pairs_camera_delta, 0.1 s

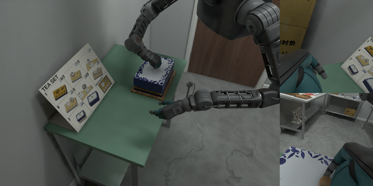R 94 -167 1323, 16 42 89, 89 33 -31, 9, tips 14 30 124, 15 63 125, 7 45 63, -10 43 56. L 77 70 1039, -62 -2 79, 67 -53 51, 35, tips 15 -12 124, 15 -81 125, 6 -43 74, -10 -40 66. Base. Camera 970, 0 -70 -72

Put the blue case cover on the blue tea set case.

R: position x=+0 y=+1 z=+1 rotation rx=+0.0 ry=+0.0 rz=+0.1 grip=-9 thumb thumb_x=+5 thumb_y=+30 thumb_z=-13 index index_x=+5 index_y=-28 index_z=-13 middle middle_x=+0 middle_y=+0 middle_z=+0 ring ring_x=+0 ring_y=+0 ring_z=+0 | L: grip=+1 thumb thumb_x=+0 thumb_y=+0 thumb_z=+0 middle middle_x=+0 middle_y=-1 middle_z=-1 ring ring_x=+0 ring_y=+0 ring_z=-1 | base forward=+0 left=+0 turn_left=+0.0
